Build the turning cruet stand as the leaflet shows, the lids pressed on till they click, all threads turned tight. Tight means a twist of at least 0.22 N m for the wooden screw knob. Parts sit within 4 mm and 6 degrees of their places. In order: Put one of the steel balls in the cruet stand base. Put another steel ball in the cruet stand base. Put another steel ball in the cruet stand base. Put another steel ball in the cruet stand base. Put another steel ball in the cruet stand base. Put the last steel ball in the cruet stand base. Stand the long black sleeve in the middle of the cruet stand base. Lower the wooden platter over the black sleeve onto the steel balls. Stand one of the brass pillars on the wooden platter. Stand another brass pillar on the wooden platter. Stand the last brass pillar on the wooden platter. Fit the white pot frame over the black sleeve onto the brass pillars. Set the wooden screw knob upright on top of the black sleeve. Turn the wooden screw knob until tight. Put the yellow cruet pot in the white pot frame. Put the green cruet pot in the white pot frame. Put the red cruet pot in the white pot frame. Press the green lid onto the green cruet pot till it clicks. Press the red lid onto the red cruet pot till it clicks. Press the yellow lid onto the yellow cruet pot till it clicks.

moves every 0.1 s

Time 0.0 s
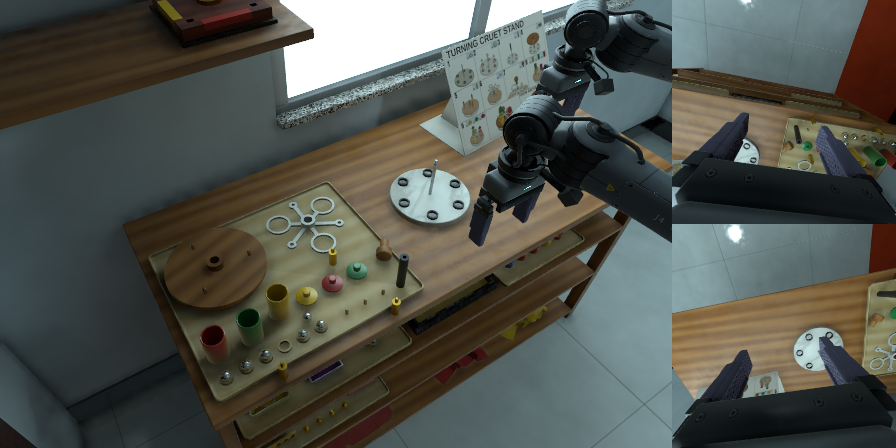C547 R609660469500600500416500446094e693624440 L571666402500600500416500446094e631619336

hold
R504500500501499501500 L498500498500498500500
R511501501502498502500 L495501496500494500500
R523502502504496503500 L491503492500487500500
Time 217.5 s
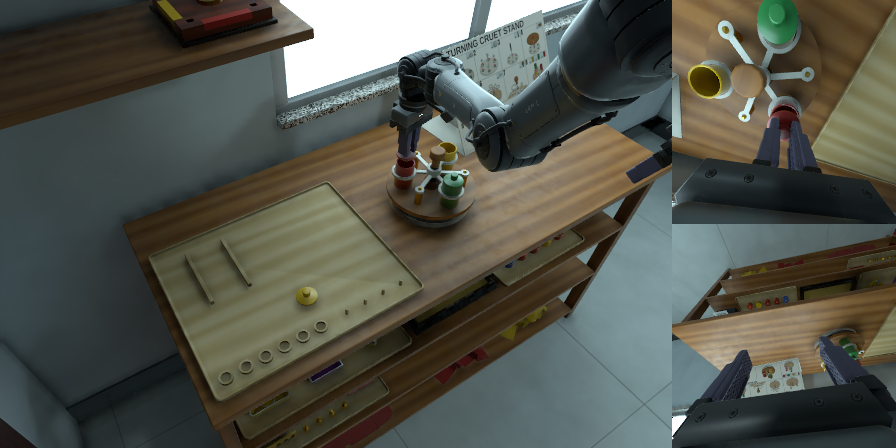C547 R656670448477591535416500446094e726621359 L542697493500600500428500431016e567622410

L501509498
L501511499
L500511499501500500500
L500509500
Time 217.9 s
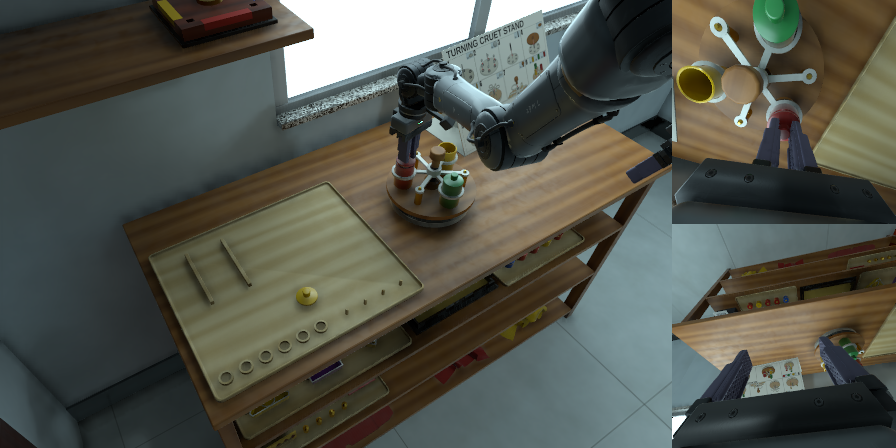C547 R656670448477591535416500446094e726621359 L542702493500600501428500431016e567622410

L500508499
L500506500
L500508498
hold
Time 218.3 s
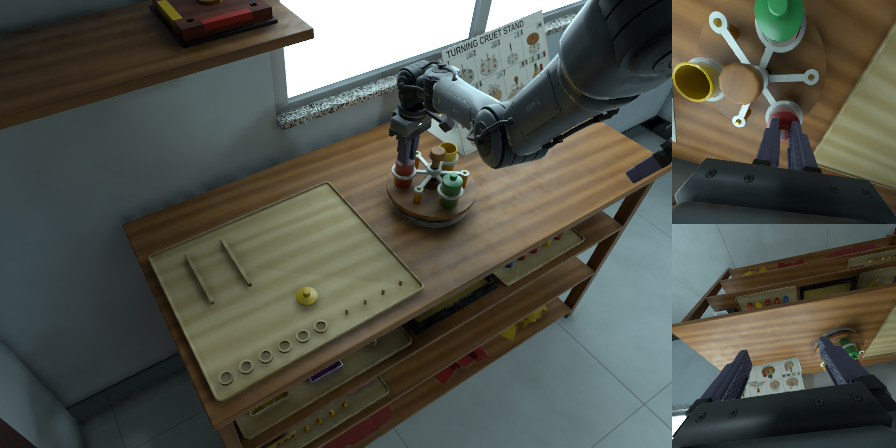C547 R656670448477591535416500446094e726621359 L542702493500600501428501431016e567621411

hold
L501504497
L500502497499500500512
L500501498
hold
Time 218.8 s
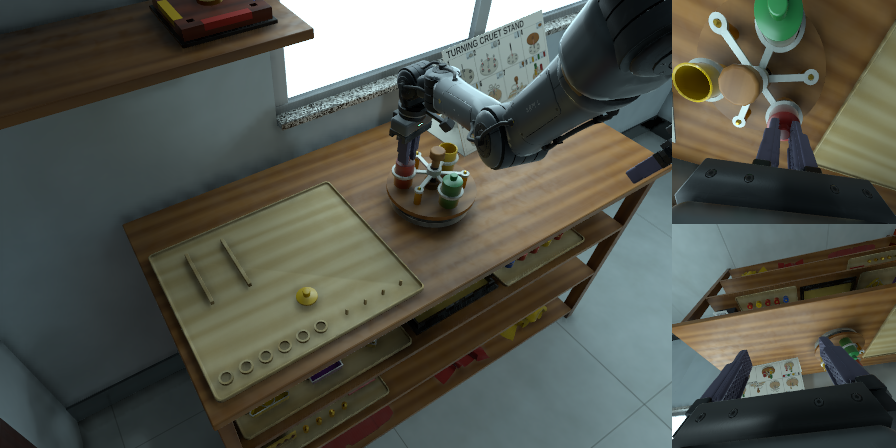C547 R656670448477591535416500446094e726621359 L542702493500600500428500431021e567621410

hold
L500498500
L500492500
L499485499
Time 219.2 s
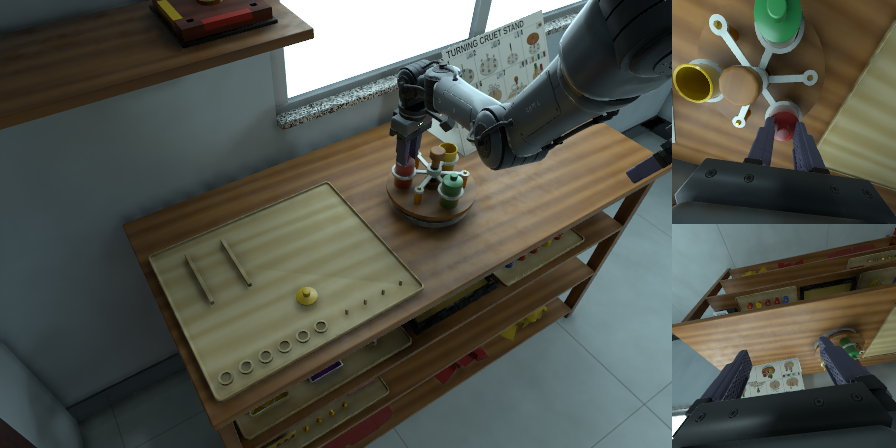C547 R656670448477591535416500446094e726621359 L542701493500600500428500431028e567622410

L495481495500499500500
L491482487500498500500
L482492474500496500500
L473503462500494500500
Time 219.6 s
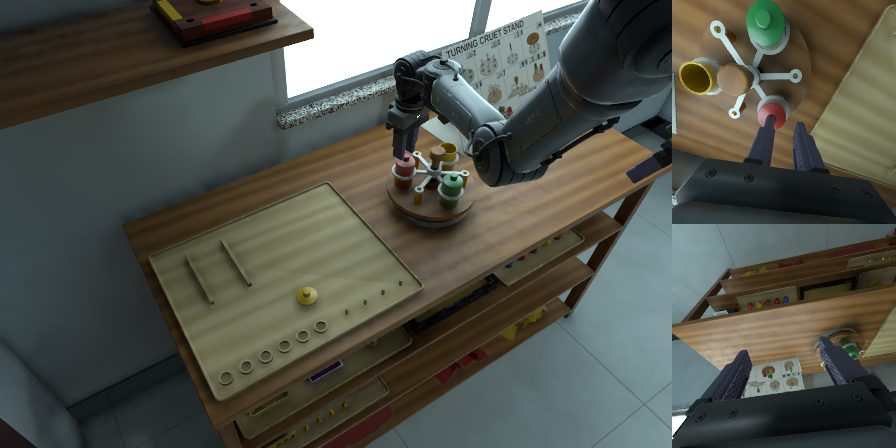C547 R656670448477591535416500446094e726621359 L537694487500600501430500429028e566626402

L466508453500492500500
L463509450500491500506
L462511449499491500500
L462513448499491500500
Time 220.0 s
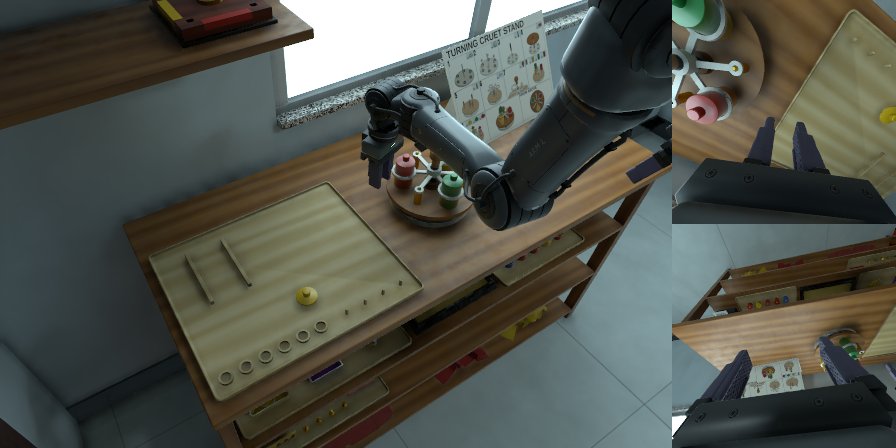C547 R656670448477591535416500446094e726621359 L522698465500600500440500420028e564632387

L462515448500491500500
L462517449500490500500
L463519451500491500500
L464520451500491500500
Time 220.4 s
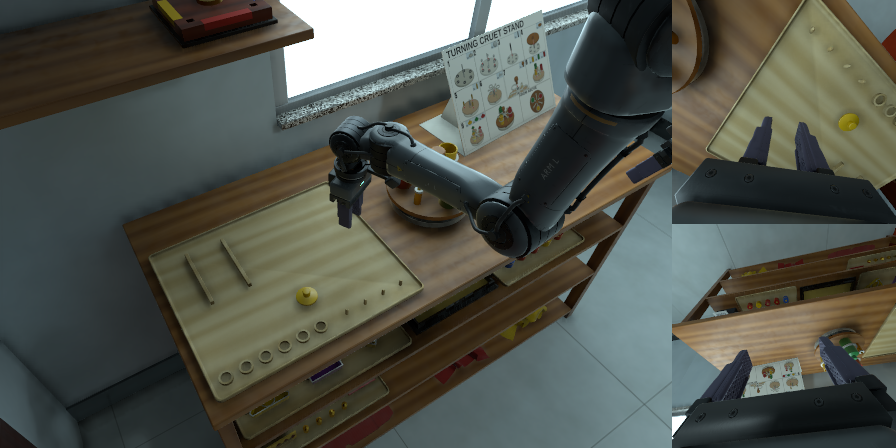C547 R656670448477591535416500446094e726621359 L505706442500600501452501412034e566634378

L464523451499491500500
L464524452499492501500
L467522456500492501500
L473521462500493500500
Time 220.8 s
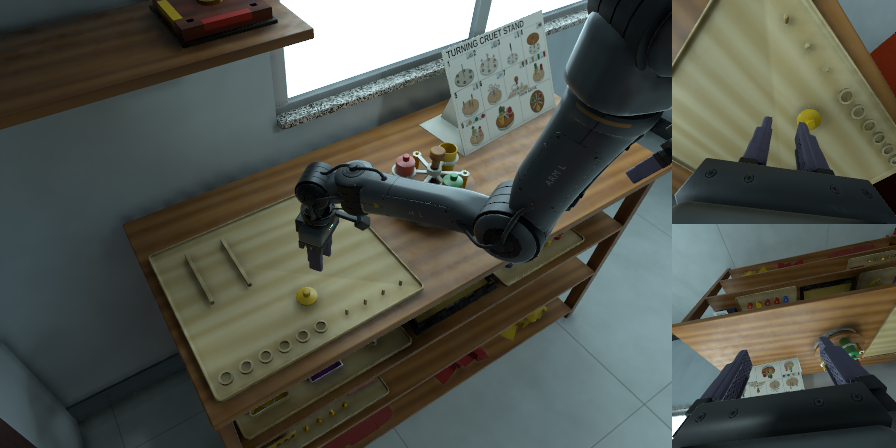C547 R656670448477591535416500446094e726621359 L489716420500600500464500407034e563634376

L480516473500495500500
L487509484
L495504493
hold
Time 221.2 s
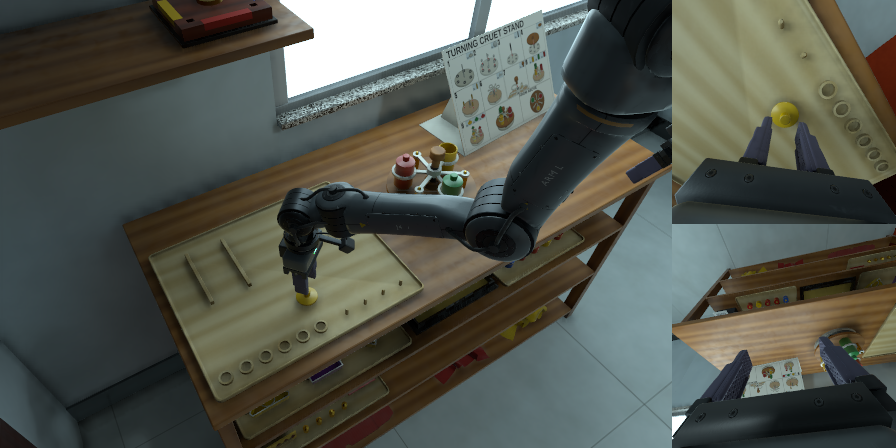C547 R656670448477591535416500446094e726621359 L483721412500600501468501405034e560634377

hold
hold
L500504500499499500500
L500509500
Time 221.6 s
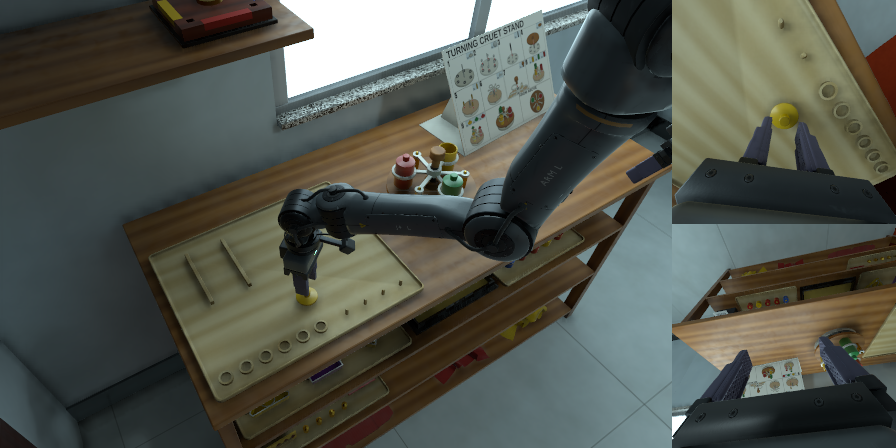C547 R656670448477591535416500446094e726621359 L483722412500600500469500405034e559634377

L499514500
L499518499500500501500
L500516499
L501511500500500500466
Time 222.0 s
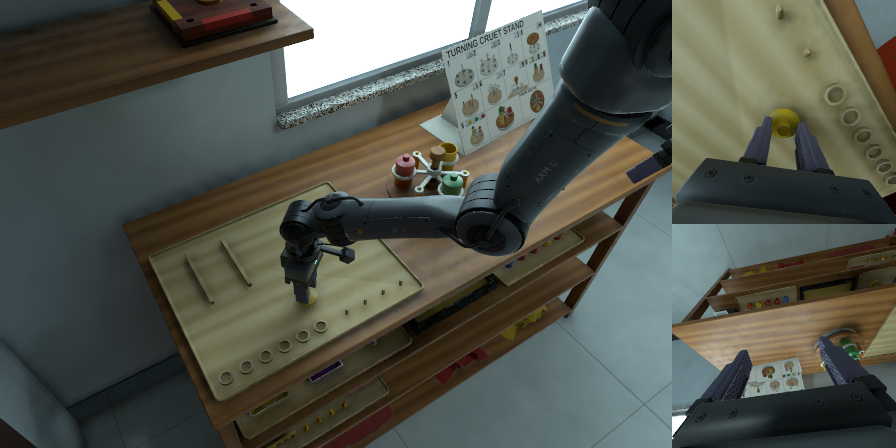C547 R656670448477591535416500446094e726621359 L483729411500600500469499405034e557633378

L500505501
hold
hold
hold
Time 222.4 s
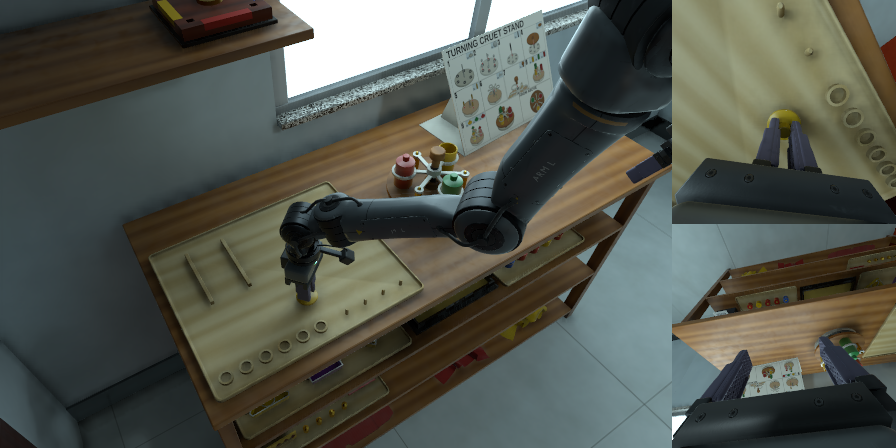C547 R656670448477591535416500446094e726621359 L483730412500600500469499405016e556633379

hold
L500499499
L500493499
L501485501
L507478508500504500500
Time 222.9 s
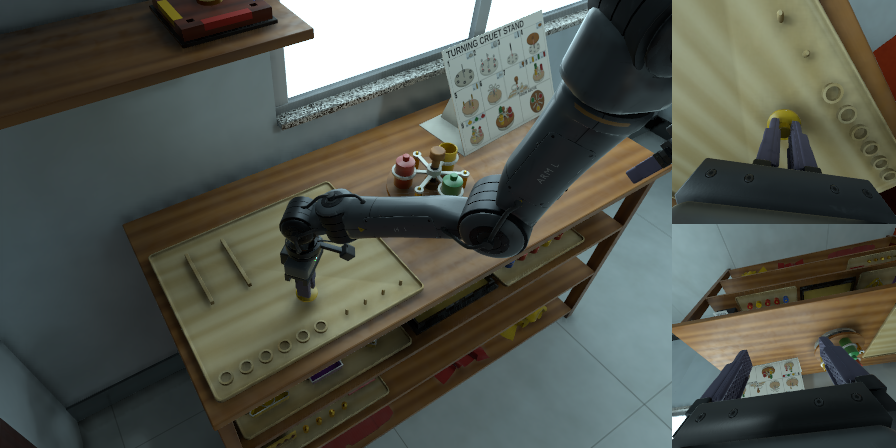C547 R656670448477591535416500446094e726621359 L484725412499600500468499405015e558633378

L515474517500509500500
L526474528500516500500
L534475537500522500500
L538476542500524499500
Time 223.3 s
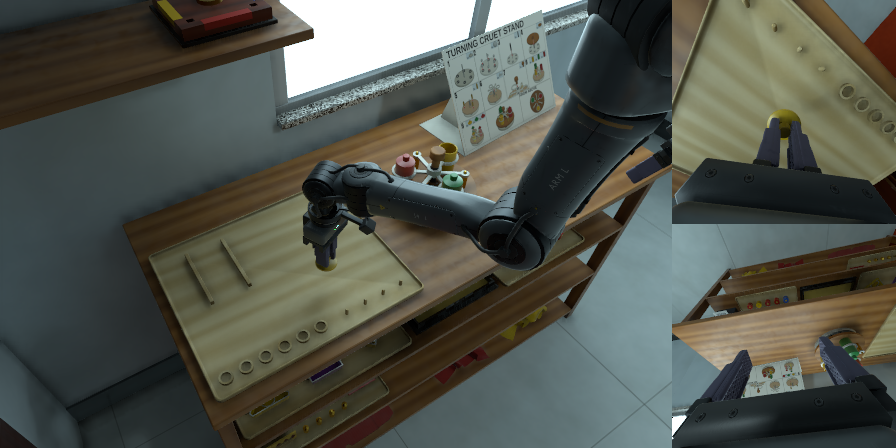C547 R656670448477591535416500446094e726621359 L496714426499600500444499417015e565635374

L540476543500525499500
L540476544500526500500
L540478544500526500500
L540479545500526499500
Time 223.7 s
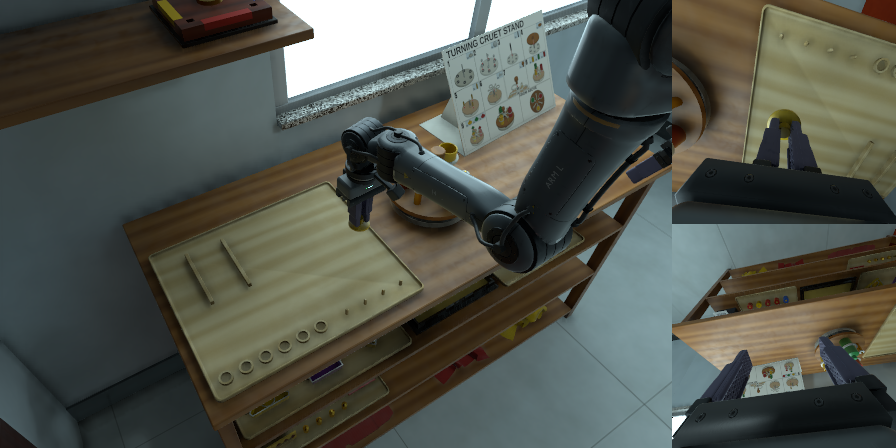C547 R656670448477591535416500446094e726621359 L514703445499600500416499446015e567635372

L540479545500526499500
L541481545500526499500
L541482545500526499500
L541482545500526500500
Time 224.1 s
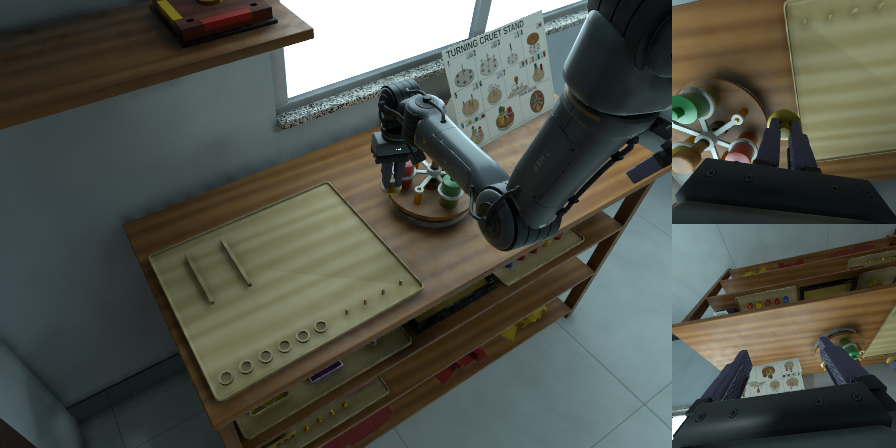C547 R656670448477591535416500446094e727621359 L532695466499600499401499484015e565634380

L541482545501526500500
L541483545501526499500
L542485546500526499500
L542490547500526500500
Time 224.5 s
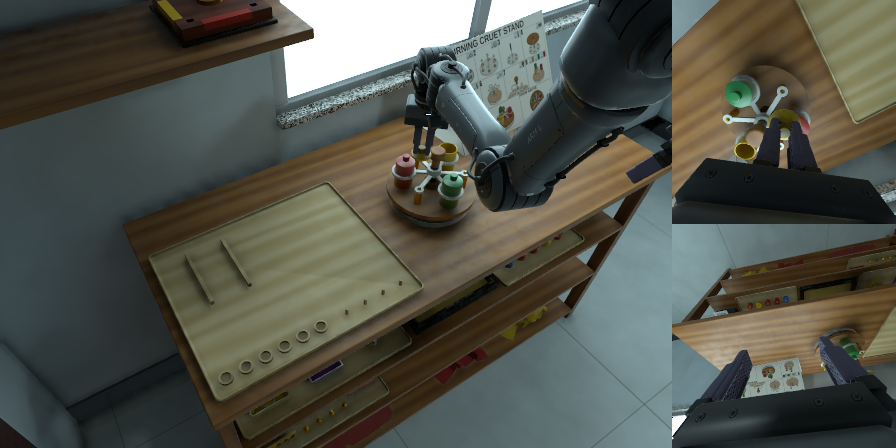C547 R656670448477591535416500446094e727621359 L551688486499600500403499524015e566629395

L542494546500527500500
L540498543500526499500
L536501540501523499500
L526511529501516500500
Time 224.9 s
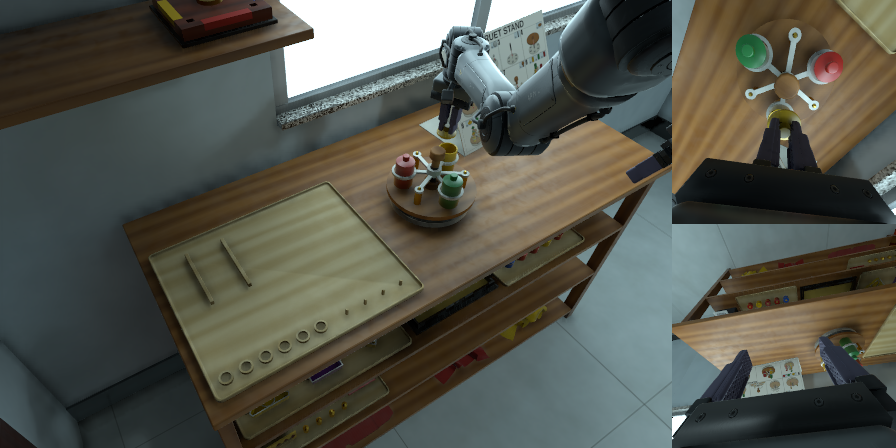C547 R656670448477591535416500446094e727621359 L568688505500600500419500558015e569619414

L515520517500510500500
L507522507
L502517502
L499510499
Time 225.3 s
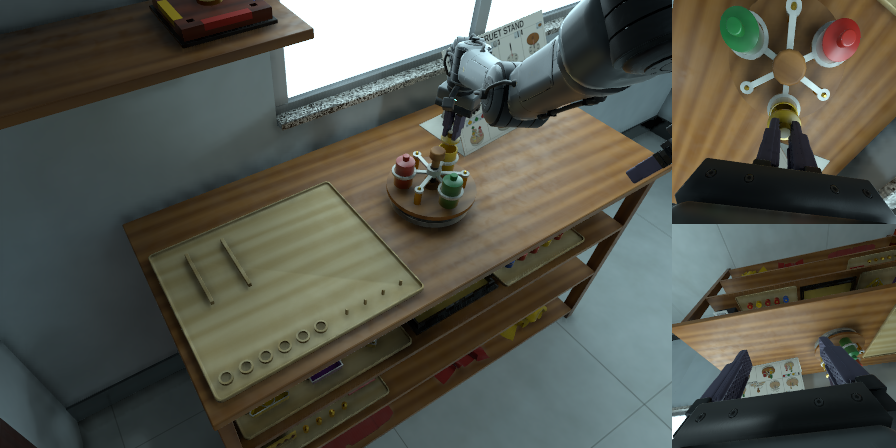C547 R656670448477591535416500446094e727621359 L570696508500600500422500563015e570612423

hold
hold
hold
L500505499
L500510499
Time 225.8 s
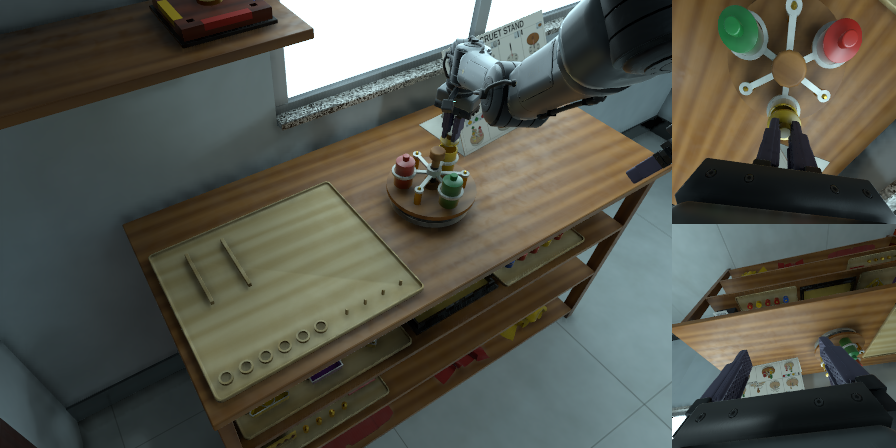C547 R656670448477591535416500446094e726621359 L570697508500600500422500563015e570611423

L501511500
L501510500501501499500
L500508500
L499508499500500500500
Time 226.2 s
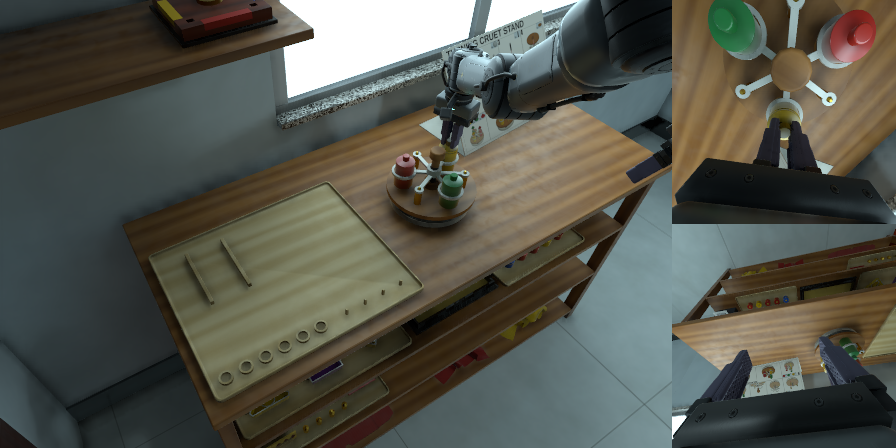C547 R656670448477591535416500446094e726621359 L570702507501600500423500563015e570609425

L500506500
L501507497
L502508496
hold
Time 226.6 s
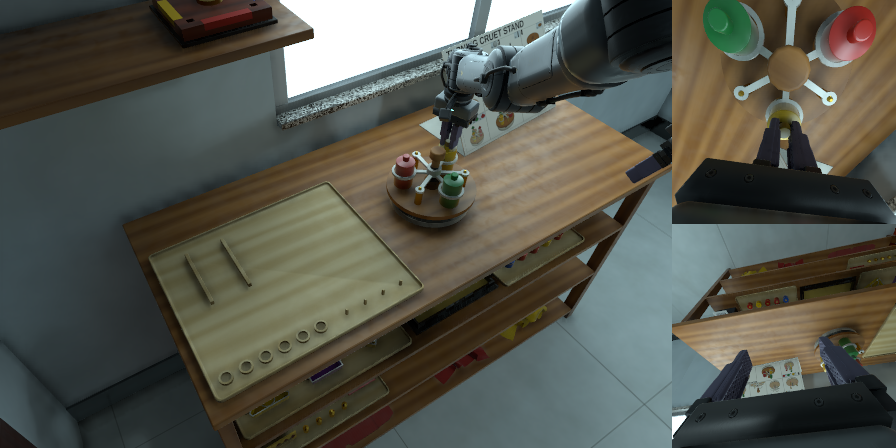C547 R656670448477591535416500446094e726621359 L570702508500600500423500563015e570607427

L501507496
hold
hold
L501504497
L501502497500500500512
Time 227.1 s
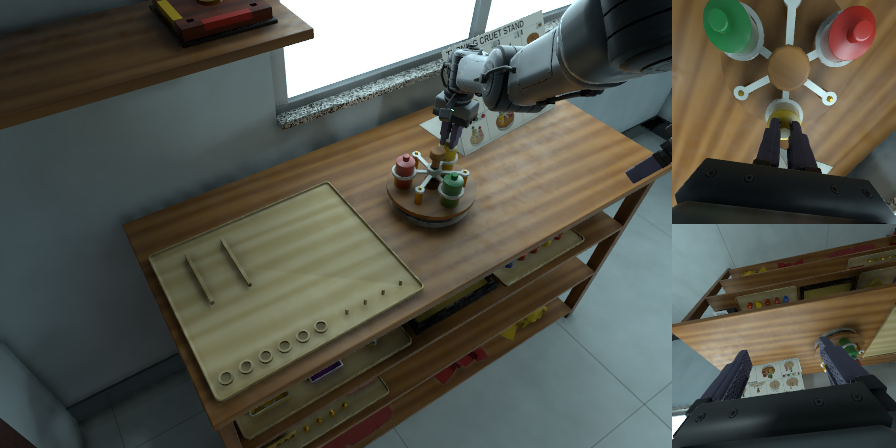C547 R656670448477591535416500446094e726621359 L570702508500600501423500563015e570608426

L501501497
hold
hold
hold
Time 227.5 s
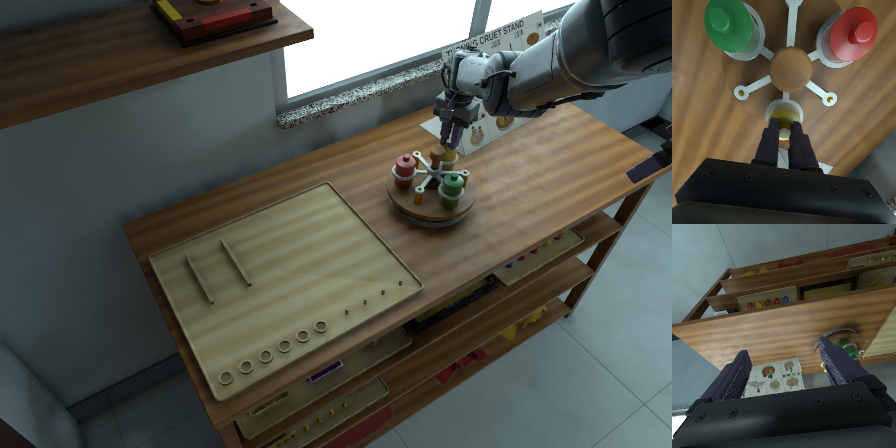C547 R656670448477591535416500446094e726621359 L570703508500600501423500563025e570609425

hold
L500498501
L500492501
L500484499
